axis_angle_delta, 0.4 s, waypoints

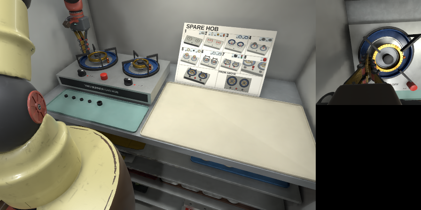R 741 305 935, 0 1 -100, -11 -99 -1, 0. Base. Camera -120 -295 1381, 73 17 -66, 22 -98 -1

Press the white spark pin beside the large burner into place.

position: -0.1 0.0 0.3; rotation: -0.17 0.99 0.00 0.4; gripper: 0.0
base: 0.0 0.0 0.0
